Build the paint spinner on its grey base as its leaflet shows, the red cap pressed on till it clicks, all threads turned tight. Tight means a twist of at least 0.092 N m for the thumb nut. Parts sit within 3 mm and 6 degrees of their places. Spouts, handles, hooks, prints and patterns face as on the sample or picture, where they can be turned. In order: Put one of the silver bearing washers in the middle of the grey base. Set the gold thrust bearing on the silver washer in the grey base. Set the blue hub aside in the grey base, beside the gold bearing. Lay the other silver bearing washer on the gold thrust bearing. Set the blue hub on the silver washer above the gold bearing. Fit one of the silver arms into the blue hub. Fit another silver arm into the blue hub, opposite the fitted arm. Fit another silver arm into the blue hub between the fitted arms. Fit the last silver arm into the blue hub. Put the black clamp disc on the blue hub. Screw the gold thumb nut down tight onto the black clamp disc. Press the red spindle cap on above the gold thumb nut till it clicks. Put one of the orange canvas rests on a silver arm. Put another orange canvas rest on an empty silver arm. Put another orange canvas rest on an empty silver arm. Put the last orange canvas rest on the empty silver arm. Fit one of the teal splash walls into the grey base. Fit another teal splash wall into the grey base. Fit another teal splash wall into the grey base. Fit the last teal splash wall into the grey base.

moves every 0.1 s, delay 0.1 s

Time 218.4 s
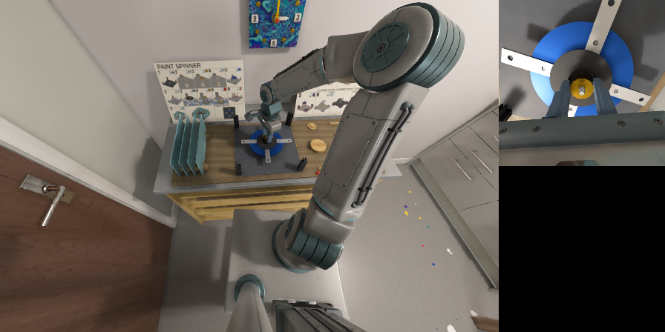C559 R517644375500600499457501590030e553530317

R499500499500549500500
R499500499500556500500
R499500499500557500500
R499500499500557499500
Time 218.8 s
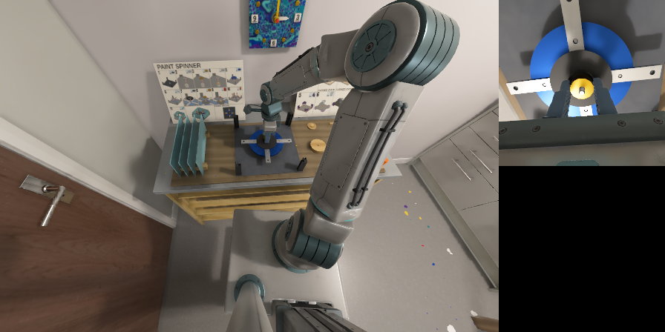C559 R517644375500600500512501599030e547528316

R499500499500556499500e487497498
R499500499500556500500
R499500499500557500500
R499500499500557500500
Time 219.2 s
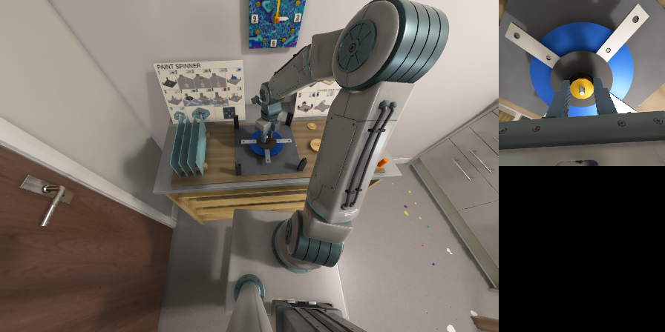C559 R517645375500600500578500563030e542527315

R499500499500557500500
R499500499500557500500
R499500499500557500500
R499500499500556500500
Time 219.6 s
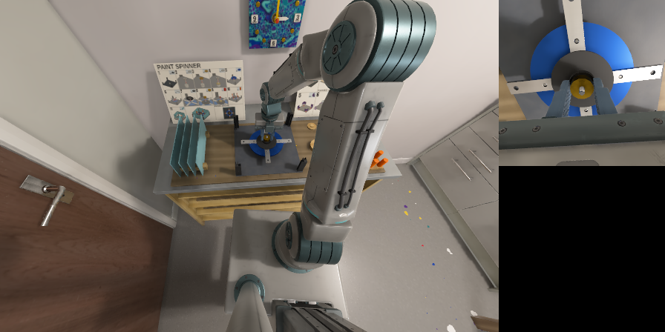C559 R517645375500600500599500490030e536526313

R499500499499556500500
R499500499499557500500
R499500499499557500500
R499500499500557499500
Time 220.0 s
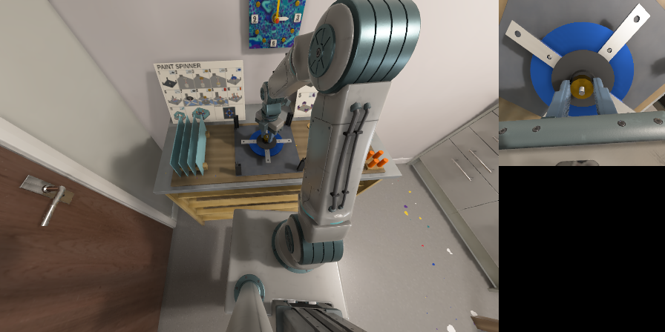C559 R517645375500600500564500423030e531526312

R499500499499557499500
R499500499499557500500
R499500499499556500500
R499500499499556500500
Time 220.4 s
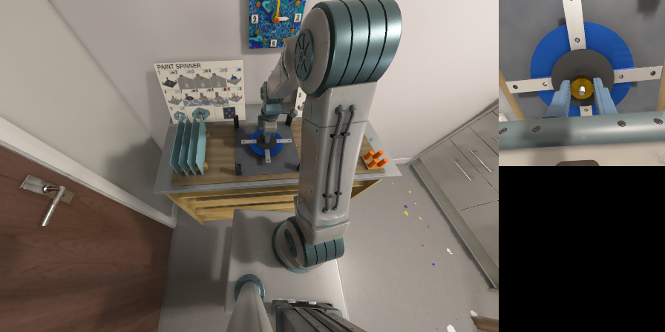C559 R517645375500600500490500400030e526526311

R499500499499556500500
R499500499499556500500
R499500499499545500500
R499500499499524500500
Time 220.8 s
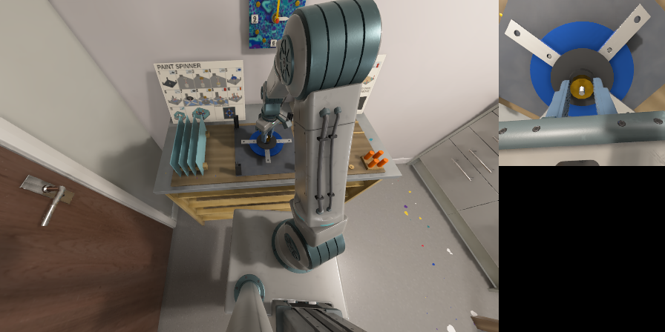C559 R517645375500600500424500435030e520526310

hold
hold
R499500500500514500500
R499500500500526500500
